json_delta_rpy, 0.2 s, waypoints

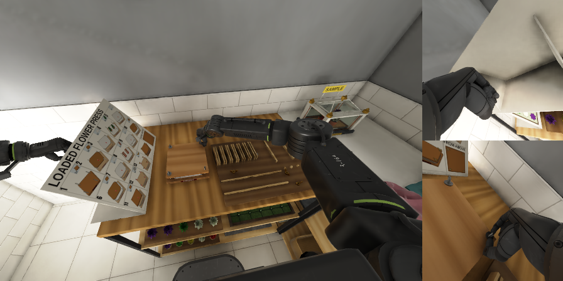R 627 -47 873, -1 9 -100, 94 34 2, 6, tips 14 23 91, 15 48 92, 6 36 57, -8 35 51, -18 33 46. L 548 433 968, 20 -34 -92, -46 80 -39, 0, tips 17 -37 68, 15 -40 104, 5 -37 63, -9 -34 56, -19 -33 51. Base. Head -10 46. Camera 134 -12 1397, 69 -12 -72, -17 -99 0

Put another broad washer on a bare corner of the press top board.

{"right": {"position": {"x": 0.0, "y": -0.1, "z": 0.0}, "grip": 0.06, "thumb": {"thumb_x": 0.2, "thumb_y": 1.4, "thumb_z": -1.3}, "index": {"index_x": 0.0, "index_y": -1.0, "index_z": -0.5}, "middle": {"middle_x": -0.1, "middle_y": 0.1, "middle_z": -0.3}, "ring": {"ring_x": 0.0, "ring_y": 0.0, "ring_z": -0.6}, "little": {"little_x": 0.3, "little_y": 0.5, "little_z": -0.6}}, "left": {"position": {"x": 0.1, "y": 0.1, "z": -0.1}, "grip": 0.01, "thumb": {"thumb_x": 0.0, "thumb_y": -0.1, "thumb_z": 0.1}, "index": {"index_x": -0.1, "index_y": 0.1, "index_z": 0.6}, "middle": {"middle_x": 0.0, "middle_y": 0.0, "middle_z": -0.1}, "ring": {"ring_x": 0.0, "ring_y": 0.0, "ring_z": -0.1}, "little": {"little_x": 0.1, "little_y": 0.0, "little_z": -0.1}}, "base": {"forward": 0.0, "left": 0.1, "turn_left": 0.0}}
